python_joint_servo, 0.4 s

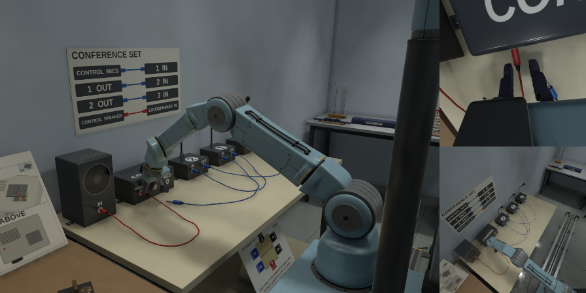R joints -2 56 -6 69 0 34 -15, 787 -6 63, 43 0 -90, 0 -100 0, 24. Torso joints 468. Base. Camera -127 803 568, 56 -78 -27, -81 -58 0
arm.servo_j([-0.042, 0.983, -0.101, 1.210, 0.008, 0.598, -0.270])
arm.gripper.move(0.024)
torso.move(0.468)
base.move(0.000, 0.000, 0.000)

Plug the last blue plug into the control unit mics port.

arm.servo_j([0.144, 0.836, 0.095, 1.492, 0.004, 0.461, -0.518])
